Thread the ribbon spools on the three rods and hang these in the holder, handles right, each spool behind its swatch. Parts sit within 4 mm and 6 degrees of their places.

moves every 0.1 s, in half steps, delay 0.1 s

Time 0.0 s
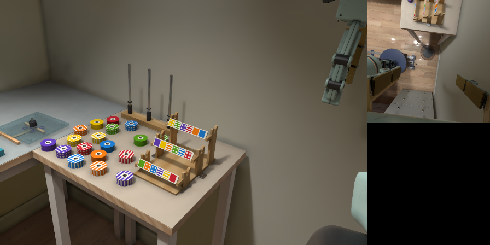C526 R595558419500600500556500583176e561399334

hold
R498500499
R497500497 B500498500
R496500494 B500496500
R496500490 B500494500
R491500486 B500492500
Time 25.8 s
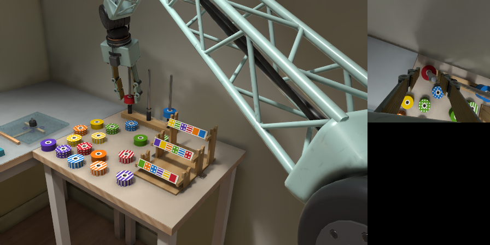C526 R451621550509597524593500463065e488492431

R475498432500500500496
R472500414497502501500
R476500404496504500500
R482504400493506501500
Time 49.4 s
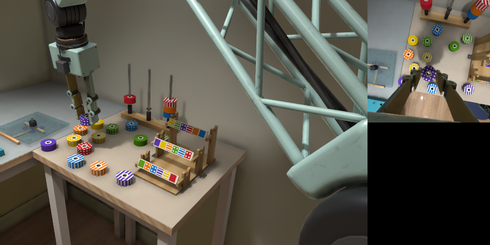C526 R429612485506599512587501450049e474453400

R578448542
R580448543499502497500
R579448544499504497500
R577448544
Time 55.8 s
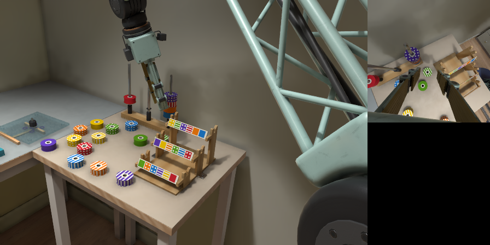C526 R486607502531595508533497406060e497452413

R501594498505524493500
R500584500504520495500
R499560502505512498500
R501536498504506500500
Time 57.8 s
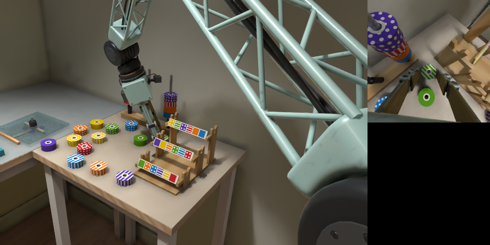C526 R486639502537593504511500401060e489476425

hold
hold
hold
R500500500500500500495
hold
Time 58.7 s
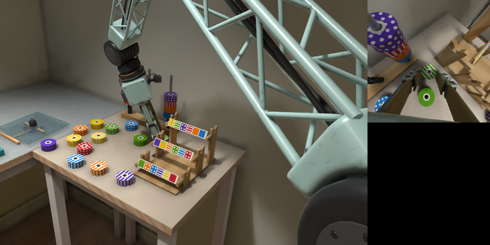C526 R486639502537593504512500401050e489475424

R501420503500490500500
R501400507500486500500
R502392512498482499500
R501390513496482499500
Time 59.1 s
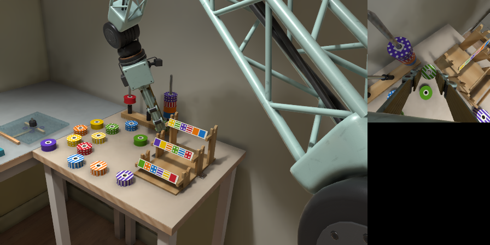C526 R486622503536593508519501402050e492463418

R500392515499482497500
R502392516499480497500
R502392516499480497500
R506396524500480500500
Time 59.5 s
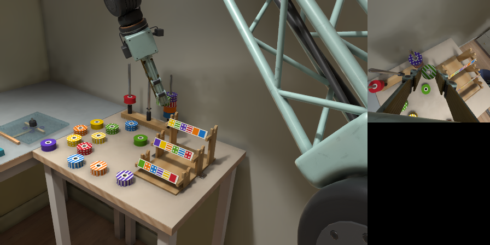C526 R486598506535593513533500406050e496449410

R510406534500480500500
R520434551500480500500
R527464562501482498500
R523488555501488498500
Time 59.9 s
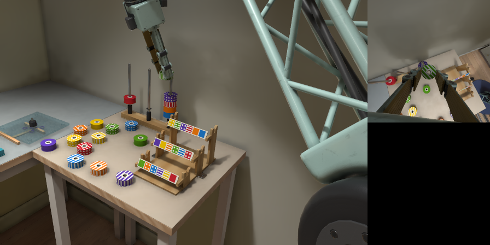C526 R489578513532593517548500412050e502440405

R516498536503492499500
R507502520
hold
hold
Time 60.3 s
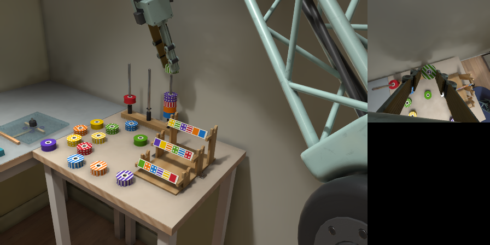C526 R493576522531593519553500415050e505443408

hold
R500508500
R500516500
R500522500
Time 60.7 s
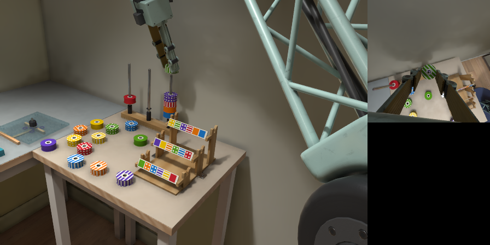C526 R492577522532593520554500416050e504443408

R500522500
R500526500
R500532500
R500546500
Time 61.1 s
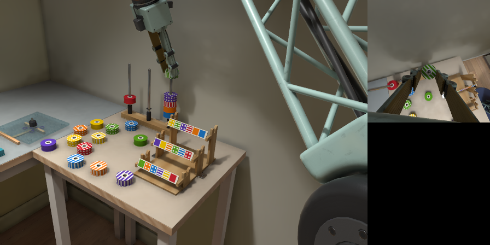C526 R492582522532593520553500415050e504445410

R500558500
R500558500
R501548498
R500532500
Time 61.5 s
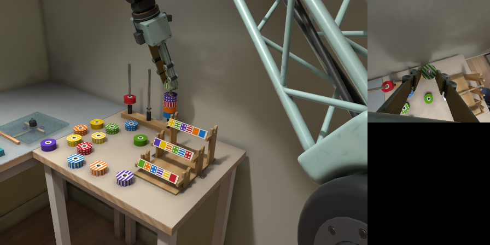C526 R493593522532593520553500415050e502450414

R500518500
R500508500
hold
hold
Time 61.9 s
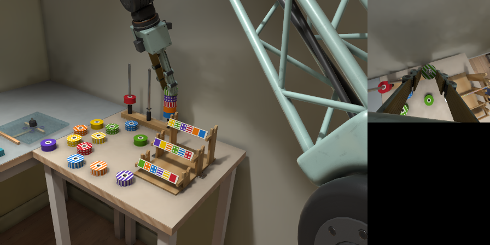C526 R493598522532593520554500416050e502452415

hold
R500500500500500500515
hold
hold
hold
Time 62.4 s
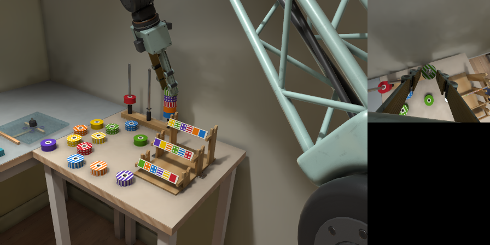C526 R493598522532593520554500416060e502452415

hold
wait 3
R488500491
R474500483
R450500469
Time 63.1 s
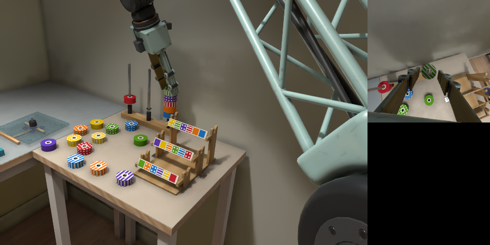C526 R492598522531593520554500416065e501452415

R430502459497498501496
R413510454497496503500
R405522458495496507500
R403534463493494508500
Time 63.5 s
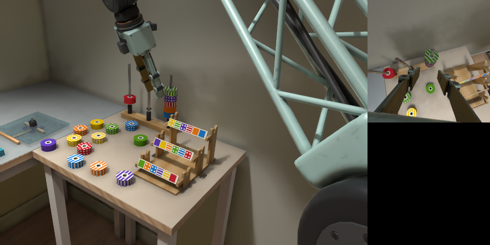C526 R477599513530593520555500416061e493451410

R402538470493494508500
R402540472494494509500
R400540469494494509500
R402538470494494510500
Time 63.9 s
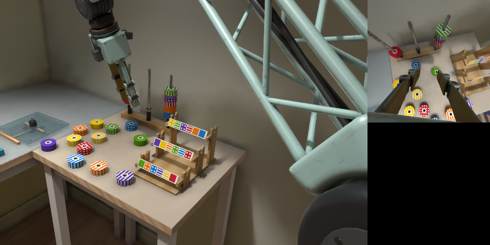C526 R456607506525595517558499419061e482457409

R402540472494494510500
R402540470494494510500
R400542469494494510500
R402540472496494509500
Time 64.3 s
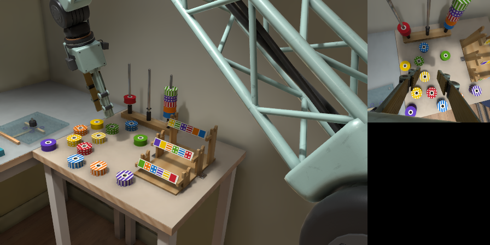C526 R434615499520597514562499421061e471465408

R405542473496494509500
R421552477494494510500
R446562485494496510500
R471556493496496509500
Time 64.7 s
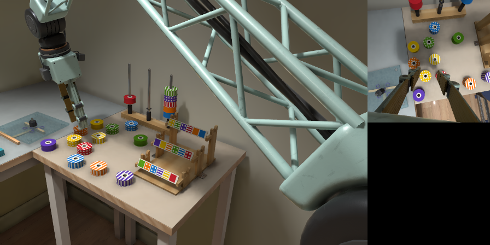C526 R414625493515598511565498424061e461475407

R491536496
R500516500
R502506501
hold
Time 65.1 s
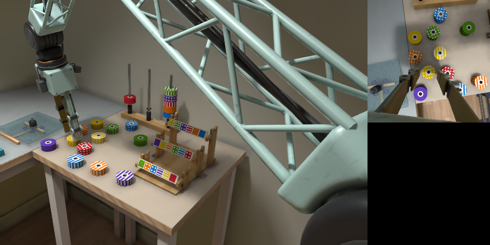C526 R410633492512599509566499425061e459481409

hold
R500506500
R500514500
R500522500
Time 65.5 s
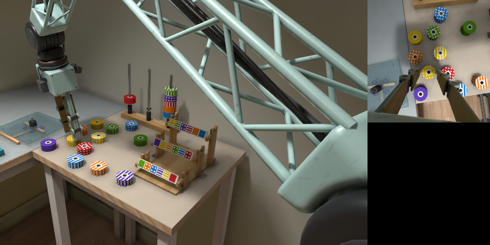C526 R410634492511599509566500425061e459480409

R500526500
R500524500
R500518500
R500508500
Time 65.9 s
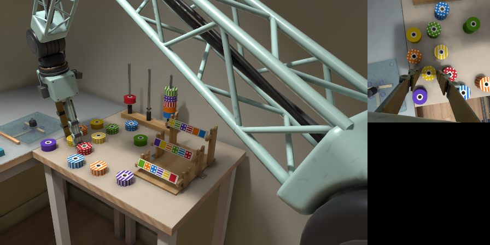C526 R410639492511599509566500425061e459484410

hold
R500502500499500502486
hold
hold
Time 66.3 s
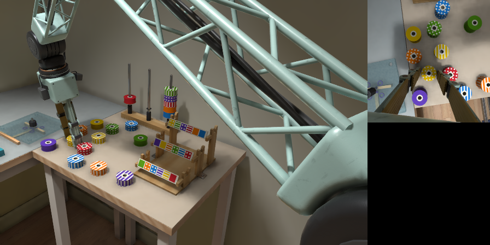C526 R410640492511599509566500425061e459484411

hold
hold
R500500500500500500497
R500500500500500500497
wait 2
R500488500
R500472500
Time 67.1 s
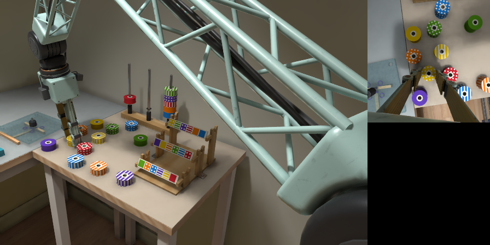C526 R410640492510599509566500425049e459484411

R504446501500498500500
R513428505500496500500
R536420512500494500500
R560428517500494500500
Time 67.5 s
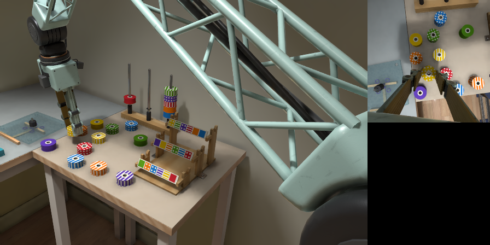C526 R412627493510599510568501426049e461477408

R577436524498494499500
R582440526498494499500
R586442528499494497500
R584442527499492497500
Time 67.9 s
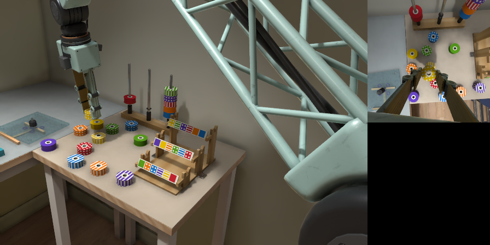C526 R429613498509599511571501430049e473463408

R584442527499492497500
R584442527499494497500
R584442527499494497500
R584442527499494497500
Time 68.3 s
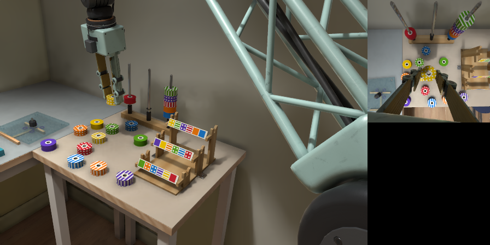C526 R448601504508599511575501434049e486453408

R584442527499494497500
R584442527499494497500
R582442526499494497500
R582444526499494497500
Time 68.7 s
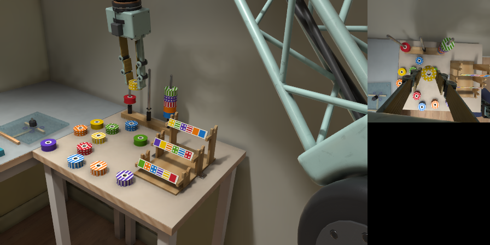C526 R466588510508599511579501438049e499444407

R586450532499494497500
R588458537501494498500
R582476541501494498500
R570488541501494498500
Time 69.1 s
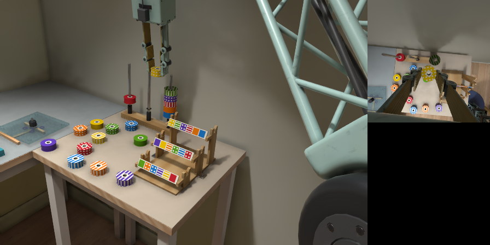C526 R485578517507599512582501442049e510439408

R549496533499496497500
R530500521501498498500
R512502507
R504500501
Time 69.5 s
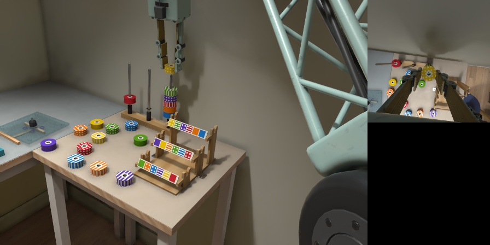C526 R494577523507599511583500445049e517441411

hold
hold
R500510500
R500518500
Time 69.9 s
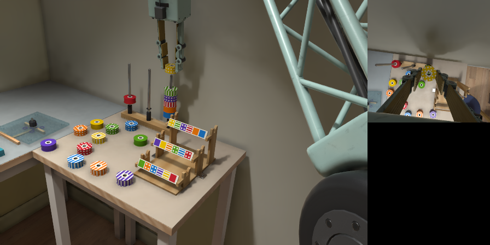C526 R495577523508599512583500445049e517441411

R500524500
R500522500
R500526500
R500534500
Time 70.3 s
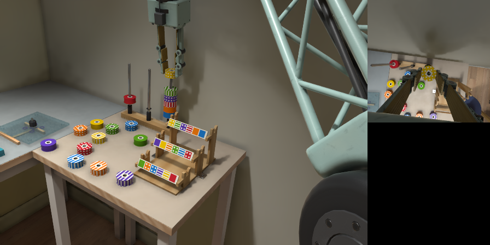C526 R495582523508599512583500445049e517443413

R500542500
R500546500
R500538500
R500522500
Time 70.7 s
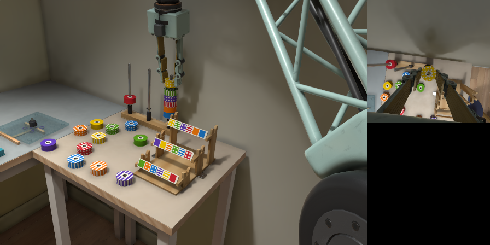C526 R495591523508599511583500445049e516446415

R499508497
hold
R500500500
hold
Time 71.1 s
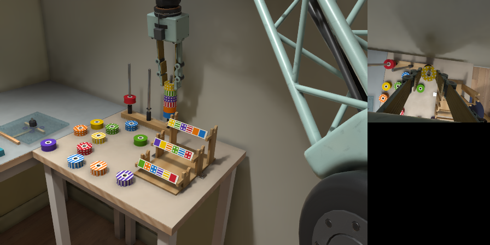C526 R495593523508599512583500445049e515447416

R500500500500500500515
R500500500
hold
hold
hold
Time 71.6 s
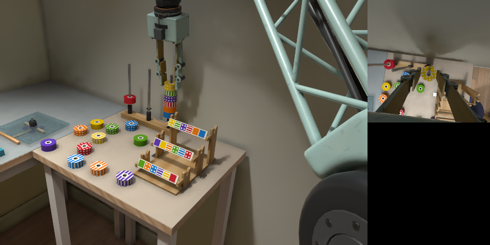C526 R495593523508599512583500445063e515448416

hold
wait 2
R493500491
R484500476
R467500453
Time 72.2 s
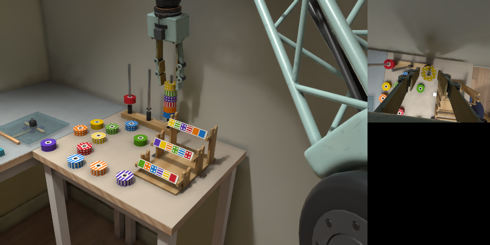C526 R494593522508599512583500445065e515447416

R452502436497500501496
R436512429
R422526437495500502500
R414538446
